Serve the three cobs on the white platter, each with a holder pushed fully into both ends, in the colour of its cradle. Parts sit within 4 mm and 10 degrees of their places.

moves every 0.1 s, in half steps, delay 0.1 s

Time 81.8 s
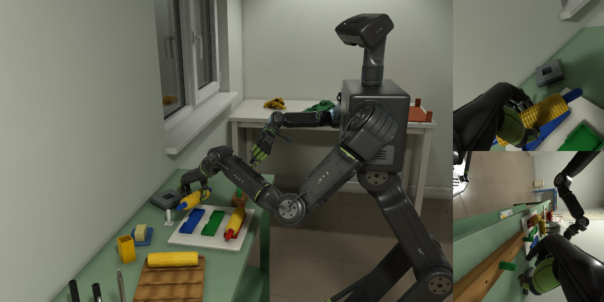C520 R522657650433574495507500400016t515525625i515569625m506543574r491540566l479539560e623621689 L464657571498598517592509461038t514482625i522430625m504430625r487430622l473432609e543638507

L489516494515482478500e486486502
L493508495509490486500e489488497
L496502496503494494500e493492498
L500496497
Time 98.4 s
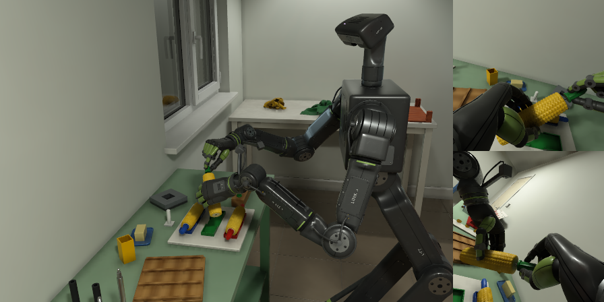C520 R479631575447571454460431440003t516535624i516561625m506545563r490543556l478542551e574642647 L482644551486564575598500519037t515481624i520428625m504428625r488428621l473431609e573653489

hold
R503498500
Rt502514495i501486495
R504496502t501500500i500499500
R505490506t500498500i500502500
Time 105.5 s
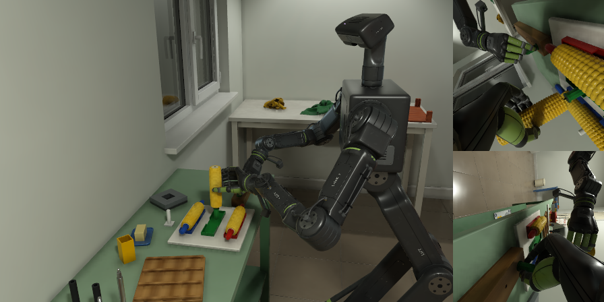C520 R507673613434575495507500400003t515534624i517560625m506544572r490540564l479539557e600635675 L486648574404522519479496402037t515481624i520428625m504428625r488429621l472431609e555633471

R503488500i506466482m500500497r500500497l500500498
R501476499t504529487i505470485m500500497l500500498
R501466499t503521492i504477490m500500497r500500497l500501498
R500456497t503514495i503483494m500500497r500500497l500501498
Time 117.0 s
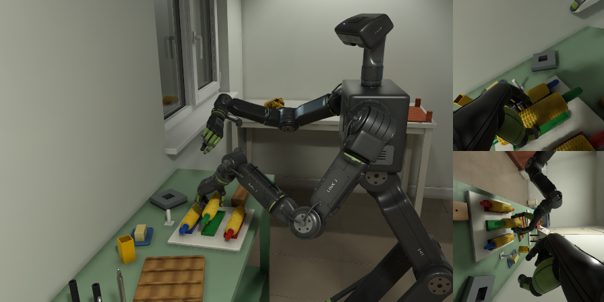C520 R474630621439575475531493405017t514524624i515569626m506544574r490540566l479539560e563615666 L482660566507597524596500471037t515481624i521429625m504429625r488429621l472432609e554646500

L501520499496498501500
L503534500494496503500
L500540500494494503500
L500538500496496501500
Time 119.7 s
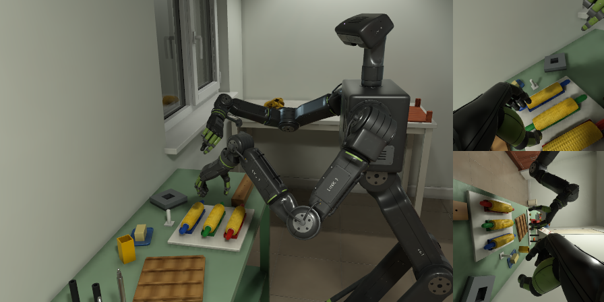C520 R474630621439575475531493405017t514524624i515569626m506544574r490540566l479539560e563615666 L486641552505598520597501475055t515488624i521419625m504418625r488418621l473416609e550640492

hold
hold
L501498499
hold
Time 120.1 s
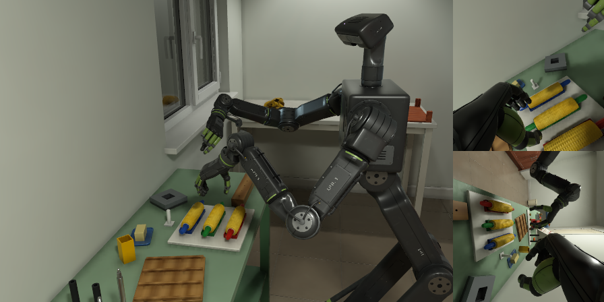C520 R474630621439575475531493405017t514524624i515569626m506544574r490540566l479539560e563615666 L486641552505598520597500475055t515488624i521419625m504418625r488418621l473416609e550640492

hold
hold
hold
hold
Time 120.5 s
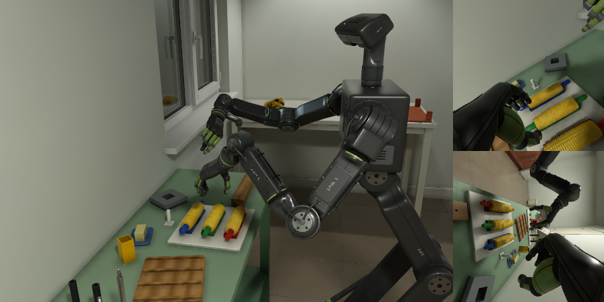C520 R474630621439575475531493405017t514524624i515569626m506544574r490540566l479539560e563615666 L486641552505598520597500475055t515488624i521419625m504418625r488418621l473416609e550640492

done
